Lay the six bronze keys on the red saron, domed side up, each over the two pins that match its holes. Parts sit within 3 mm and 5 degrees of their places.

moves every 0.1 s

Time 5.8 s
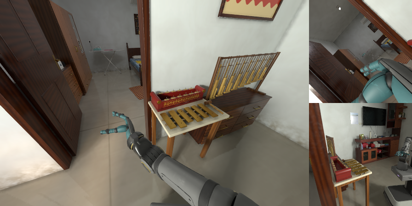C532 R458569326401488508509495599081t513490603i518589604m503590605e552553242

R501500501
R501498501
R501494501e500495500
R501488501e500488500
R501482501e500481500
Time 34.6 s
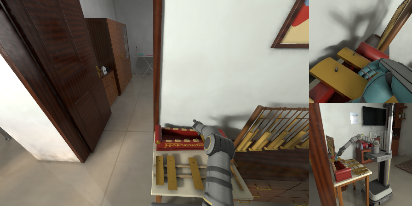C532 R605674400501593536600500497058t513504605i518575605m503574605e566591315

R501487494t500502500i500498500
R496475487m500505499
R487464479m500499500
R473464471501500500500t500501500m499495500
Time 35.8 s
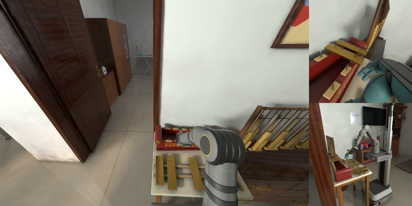C532 R565661370501587550600500499055t513505605i518573605m503573605e549563296

R438508463507499500500
R439513464507499500500
R440518465505499500500
R442523466504499500500
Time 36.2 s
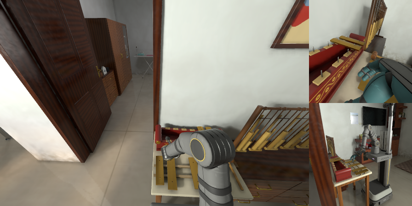C532 R544666358500583556600500500055t513505605i518573605m503573605e541561295

R444527467
R444530467
R445532468
R448530470
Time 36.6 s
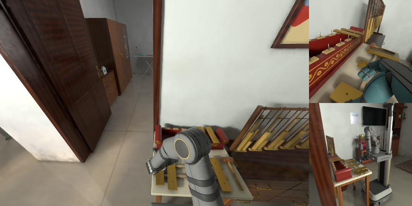C532 R525676347500582558600500500055t513505605i518573605m503573605e531568301

R454528473
R463522478
R474516484
R485509491
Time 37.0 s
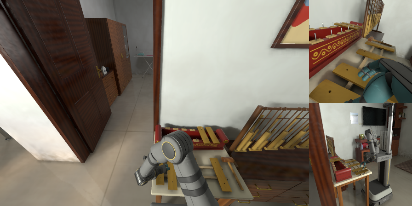C532 R513683340500582558600499500055t513505605i518573605m503573605e522576306

R493504496
hold
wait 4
R502500501
hold
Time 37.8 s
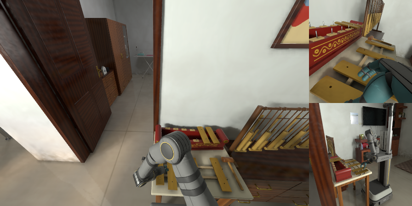C532 R512684339500582557600500500055t513505605i518573605m503573605e520577306

hold
hold
R501506503496500500500t500497500i500503500m500503500
R501512506491500500500t500496500i500504500m500504500
R501516508486501500500
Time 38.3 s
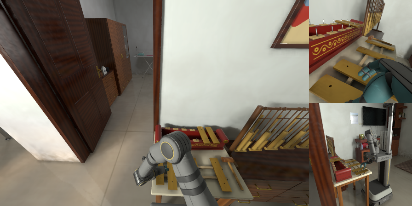C532 R512686340500584554600499500060t513503605i518576606m503575605e521579307

R501517508483500500500
R501519506485500500500
R501521504488500500500
R501520502
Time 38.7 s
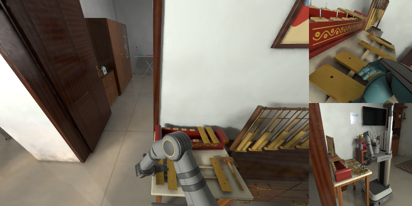C532 R512693341501592538600499500063t513502605i518577605m503577605e523583311

R501516501497500500500
R501510501
R500504500
hold
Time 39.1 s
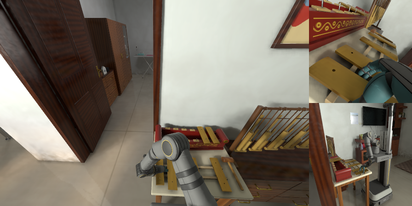C532 R512697341501593536600499500063t513502605i518577605m503577605e522587313

hold
hold
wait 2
Rt500505500i500496500m500495501
hold
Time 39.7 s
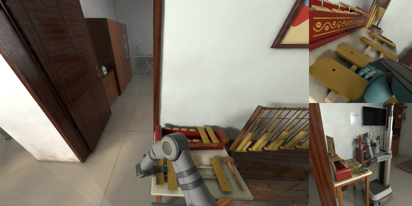C532 R512697341501593536600499500059t513504605i518575605m503575605e522586313

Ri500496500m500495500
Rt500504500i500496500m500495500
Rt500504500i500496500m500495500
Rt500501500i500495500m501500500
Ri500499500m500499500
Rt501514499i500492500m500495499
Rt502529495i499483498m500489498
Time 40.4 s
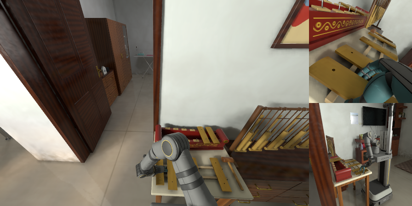C532 R512697341501593536600499500049t513509605i518570606m503570605e522586313

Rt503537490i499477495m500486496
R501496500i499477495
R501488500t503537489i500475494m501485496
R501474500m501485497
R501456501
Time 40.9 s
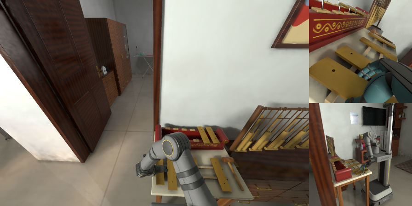C533 R512695341501593536600499500048t512509605i518569605m503570605e523584312

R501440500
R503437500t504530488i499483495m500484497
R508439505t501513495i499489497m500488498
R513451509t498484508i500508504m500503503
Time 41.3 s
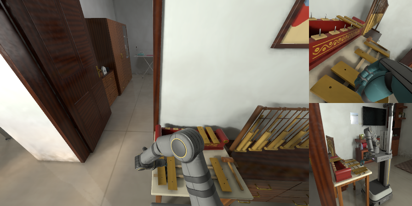C532 R512674342501593536600499500000t514543597i517548602m504549602e529570303

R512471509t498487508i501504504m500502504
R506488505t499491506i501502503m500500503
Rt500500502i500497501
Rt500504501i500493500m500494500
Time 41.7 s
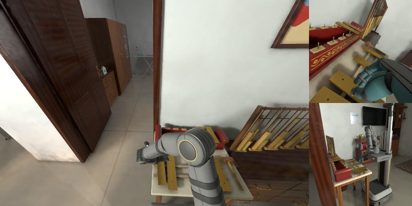C532 R515667344501593536600499500007t512531604i518551606m504550605e533565299

Rt500502500i500496500m500499500
R501505499t500491500i500506500m500506500
R501512497t500485500i500513500m500513500
R500525495t500481500i500518500m500516500
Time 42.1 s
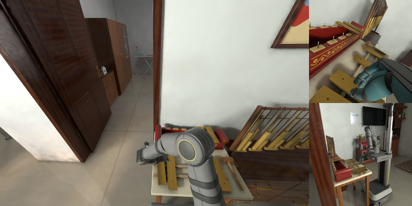C532 R515668343501593536600499500015t513526605i518553606m504554605e532566300

R500535492499498501500t500481500i500518500m500518500
R499540491499497501500t500481499i500518499m500518499
R500538491498497501500
R500531493499497501500m500506500
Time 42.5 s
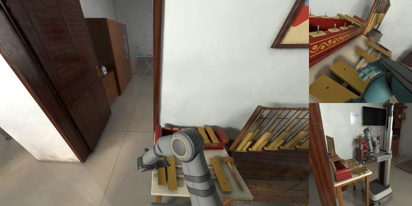C532 R514681341500594535600499503058t512504605i518575606m504575605e529573305

R500522495t500497500
R500513497
hold
hold
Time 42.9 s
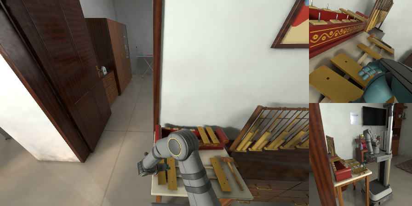C532 R514687339499594535600500504063t512501604i518577605m504577605e527577308

hold
R500507503t500501500i500498500m500499500
R500514506501500500500t500504500i500497500
R499521507501500499500t501510500i500493500m500497499
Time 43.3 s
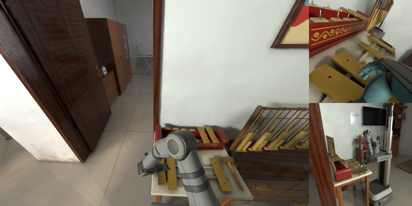C532 R514690340499594535600500504059t512504604i518575605m504576605e526578309

R499522505t500503500i500497500m500499500
R500520502t500498500i500501500
R501516501501500500500i500503500
R501510500
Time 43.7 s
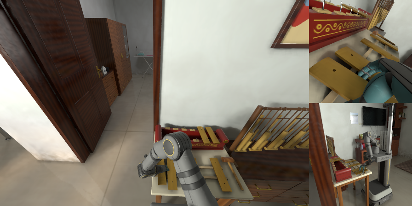C532 R514696341500593536600499504057t513504605i518574605m504574605e524584312

Ri500501500
hold
hold
R501504501m498501500
R501505501
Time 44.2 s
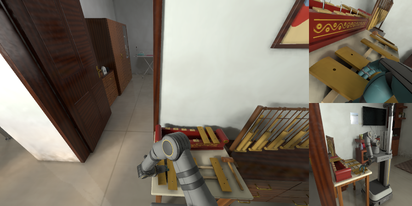C532 R514696341501593536600498504058t513504605i518575605m504574605e523585313

Rm498502500
hold
hold
Rt500505500i500499500m499500501
hold
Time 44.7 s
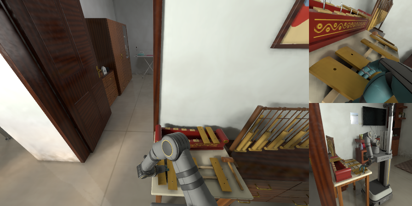C532 R513697342501593536600497504058t513504605i518575605m504575605e522586313

Rt500505500
R502504501t500504500
Rt500504500
Rt500504500
Rt500499500i500499500
Rt501512499i500490500m499495500
Rt502526494i499481499m499490499
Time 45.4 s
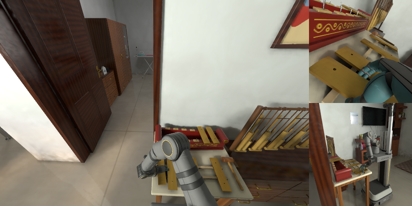C532 R514697342501593536600497504051t513511605i518574605m505574605e523586313

Rt503536489i499475497m499487498
R501500501
R502491501t503536488i499475495m499485498
R502475501
